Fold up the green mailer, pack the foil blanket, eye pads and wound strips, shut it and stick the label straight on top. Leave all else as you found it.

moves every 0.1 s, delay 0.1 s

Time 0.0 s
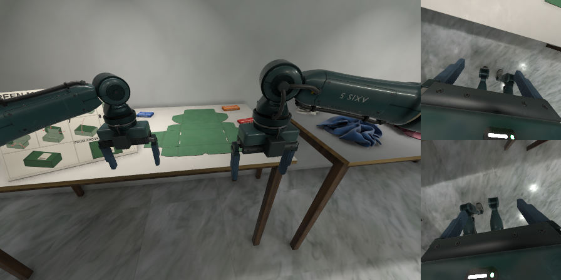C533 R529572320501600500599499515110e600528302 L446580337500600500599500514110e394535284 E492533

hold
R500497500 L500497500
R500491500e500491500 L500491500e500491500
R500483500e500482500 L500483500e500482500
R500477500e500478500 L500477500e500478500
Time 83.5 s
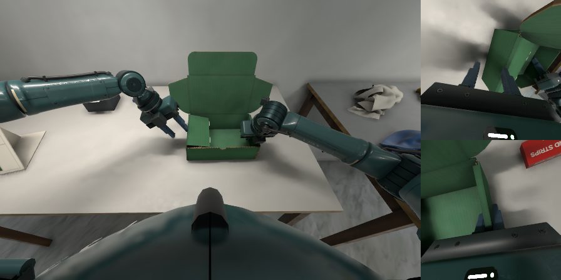C549 R537617354498589546600500505009e602574289 L473603346545589505589454508047e394540295 E500549

hold
hold
hold
hold
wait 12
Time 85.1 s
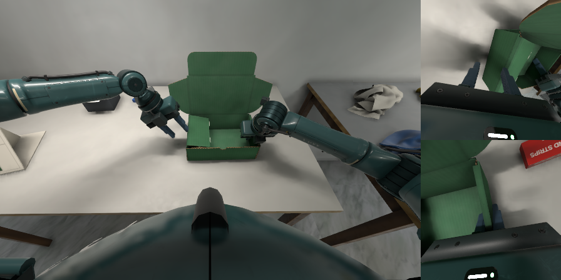C549 R537617354498589546600500505009e602574289 L473603346544590505589455508047e394540295 E500549

hold
hold
hold
hold
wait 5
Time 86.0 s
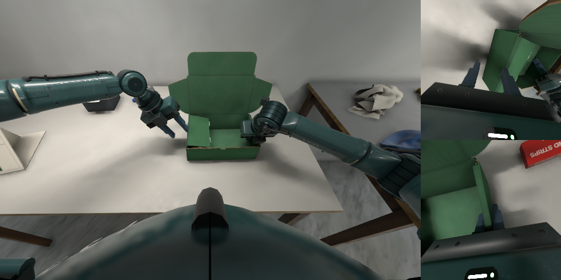C549 R537617354498589546600500505009e602574289 L473603346544590505589455508047e394540295 E500549

hold
hold
hold
hold
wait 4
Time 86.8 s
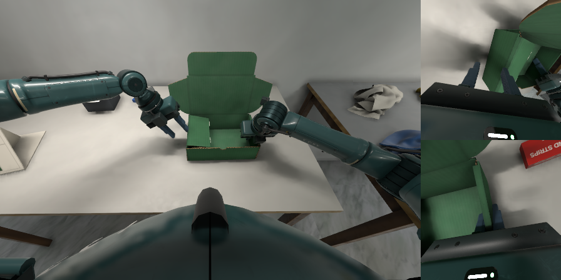C549 R537617354498589546600500505009e602574289 L473603346544590505589455508047e394540295 E500549

hold
hold
hold
hold
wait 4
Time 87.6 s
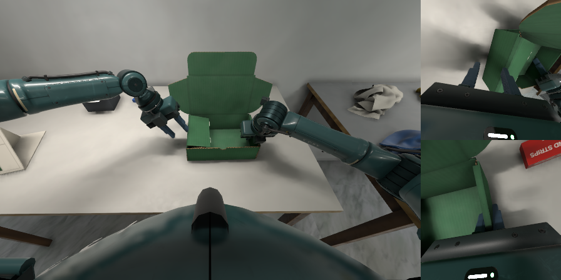C549 R537617354498589546600500505009e602574289 L473603346544590505589455508047e394540295 E500549

hold
hold
hold
hold
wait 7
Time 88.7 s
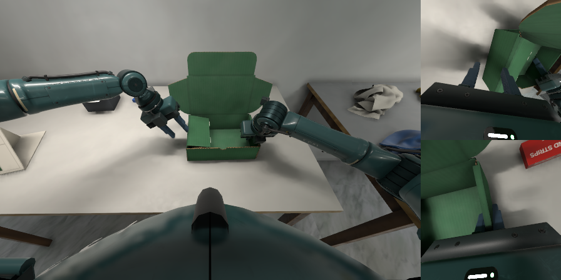C549 R537617354498589546600500505009e602574289 L473603346544590504589455508047e394540295 E500549

hold
hold
hold
hold
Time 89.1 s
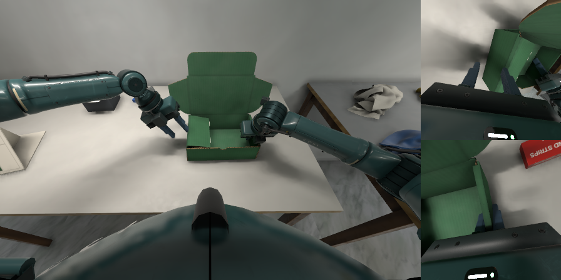C549 R537617354498589546600500505009e602574289 L473603346544590504589455508047e394540295 E500549

hold
hold
hold
hold
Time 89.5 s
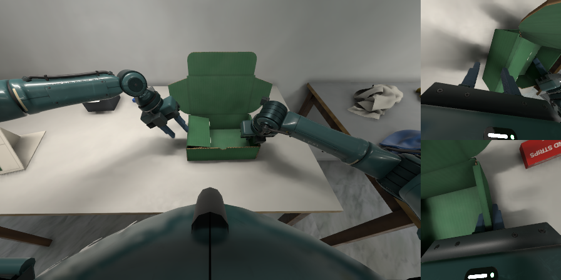C549 R537617354498589546600500505009e602574289 L473603346544590504589455508047e394540295 E500549

hold
hold
hold
hold
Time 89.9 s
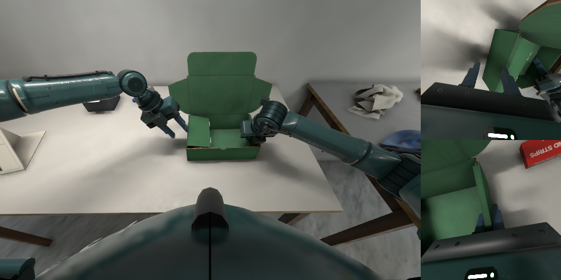C549 R537617354498589546600500505009e602574289 L473603346544590504589455508047e394540295 E500549

hold
hold
hold
hold
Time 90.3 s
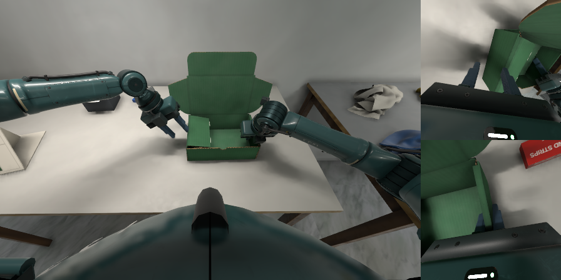C549 R537617354498589546600500505009e602574289 L473603346544590504589455508047e394540295 E500549

hold
hold
hold
hold
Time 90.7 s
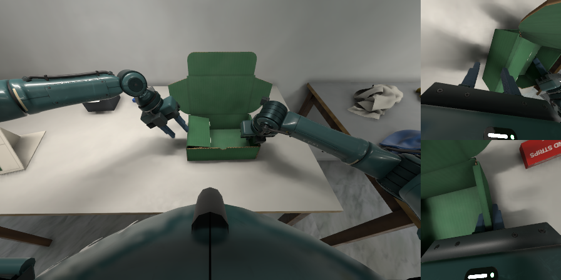C549 R537617354498589546600500505009e602574289 L473603346544590504589455508047e394540295 E500549

hold
hold
hold
L515503497500503492500e499505499
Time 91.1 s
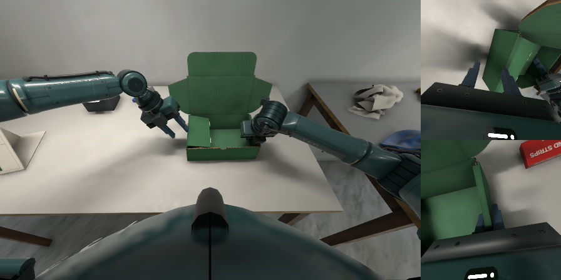C549 R537617354498589546600500505009e602574289 L473603346544590504589455508047e394540295 E500549

L507503497501503487495
L503503497501502485500
L501502499501502484491
L501502500501502484500
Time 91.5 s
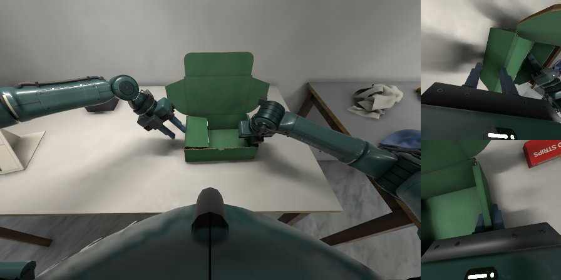C549 R535617354498589546600500506009e600575289 L472603345556583504583444506040e389543291 E500549

L503503500501501483500
L504503500501500483500
L503502500501500483500
L503500500501500483500
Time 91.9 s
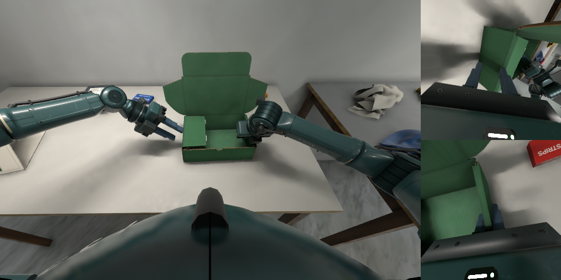C549 R534617353497589546600500506009e599575290 L472604345574567505567426504039e385552285 E500549

L503499501501500485500
L501495501500500490500
L499493500
L498494501
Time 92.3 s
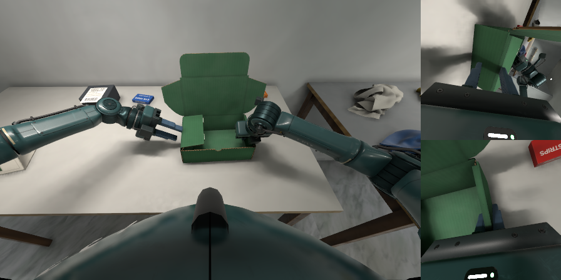C549 R533617353497589546600500507009e599575290 L472603345586550505550414503040e384559281 E500549

L499497501
hold
hold
hold
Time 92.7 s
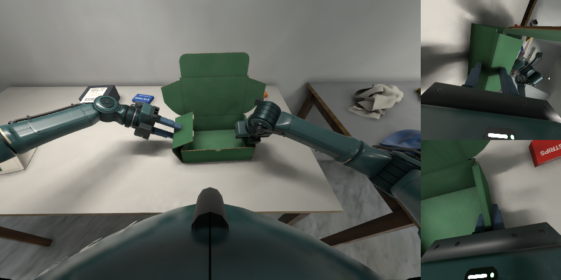C549 R533617353497589546600500507009e599575290 L472601345586550505550413503040e383558281 E500549

L506500500500500507506e502487507
L512500500499499514511
L514500500499499517500
L512502500499500517500
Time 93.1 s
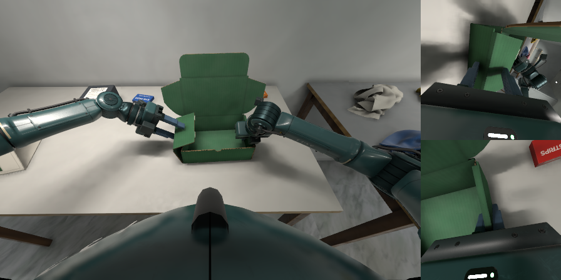C549 R533617353497589546600500507009e599575290 L474601345581559506558419504051e385553284 E500549

L509503501499500517500
L507504501498500517504
L506504501498500517500
L506504501499500517497
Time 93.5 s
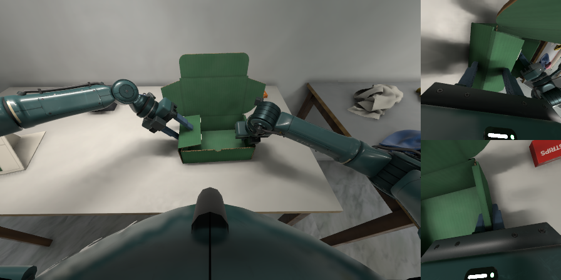C549 R533617353497589546600500507009e599575290 L478602345563578504577437506056e390545292 E500549

Re500505497 L504506501499500517500e521480517
L502508501499500517495
L501509501499500517500
L501510500499500516496
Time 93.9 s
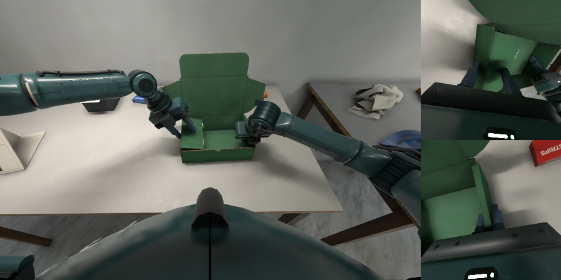C549 R533617353497589546600500507009e599575290 L479604345540591503591460507049e399536299 E500549

L500510500499500516500
L501510501500500516497
L500511502503499516500
L501513504507499514497
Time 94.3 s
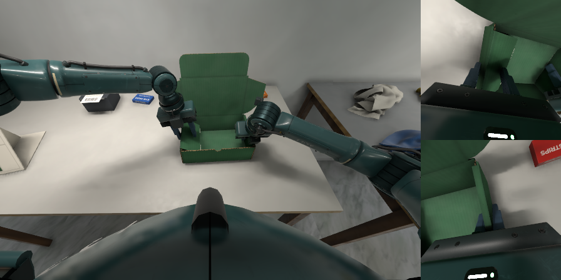C549 R533617353497589546600500507009e599575290 L479607345516599502598484507043e410532305 E500549

L501513506511499510500e516491505
L501513507514500506496
L500512508516500502500
L500512508516500500490
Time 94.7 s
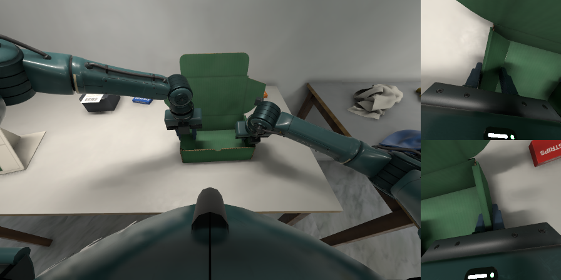C549 R533617353497589546600500506009e599575290 L478611348497598518600501508038e417528308 E500549

L498510508516500500500
L500509507516501499490
L499506505512500500490
L498505503507500500490
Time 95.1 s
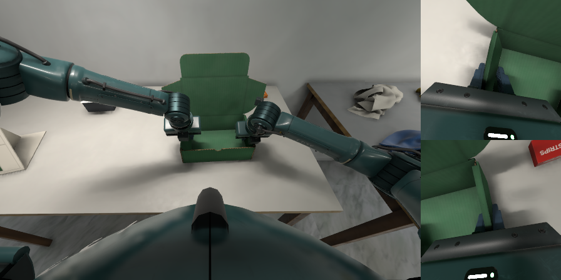C549 R533617353498589546600500506009e599575290 L477614351497591541600500507025e416528307 E500549

L497505503503500500490
L497505502501500500490
L498504502500499500490
L499504502500499500492
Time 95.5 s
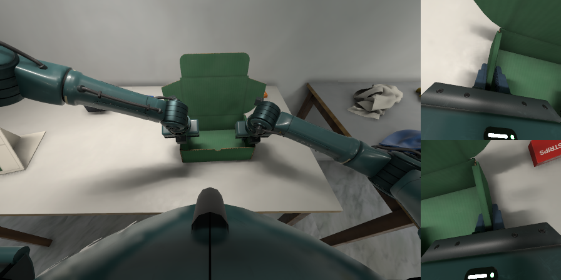C549 R533617353498589546600500506009e599575290 L475614351497588547600500507017e415528307 E500549

L500504502500500500493
L500504502500500500493
L500503501499499500494
L501503501499499500494
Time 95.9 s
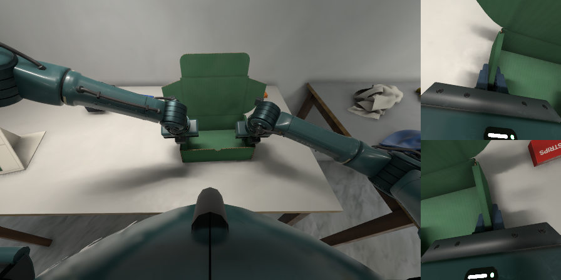C549 R533617353498589546600500506009e599575290 L475614351497588547600500507012e414528306 E500549

L501503501500500500494
L501503501500500500495
hold
hold
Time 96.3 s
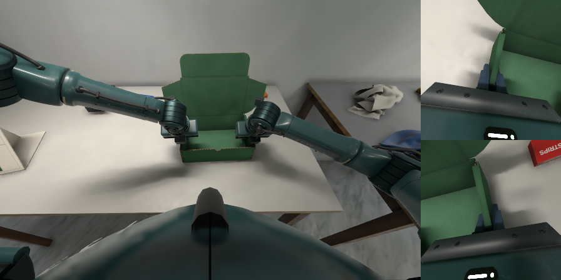C549 R533617353498589546600500506009e599575290 L475614351497588547600500507009e414528306 E500549

hold
hold
hold
hold
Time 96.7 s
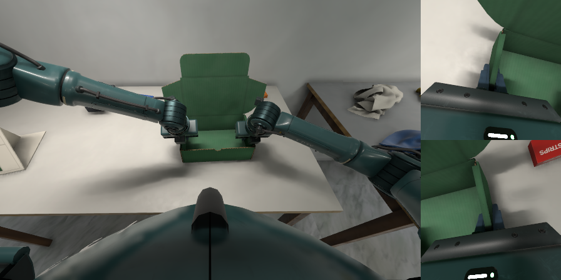C549 R533617353498589546600500506009e599575290 L475614351497588547600500507009e414528306 E500549

hold
L502503501500499500506
L501507501e502500501
L499512501
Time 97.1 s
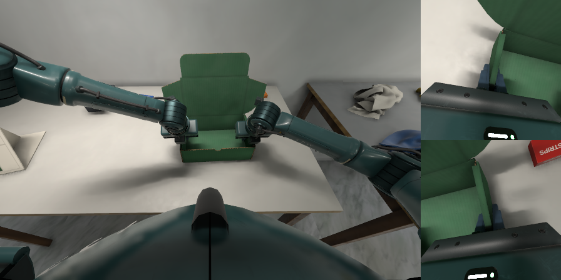C549 R533617353498589546600500506009e599575290 L475614351497588547600500507009e414528306 E500549

L498517501
L497521501
L496523500
L495526500
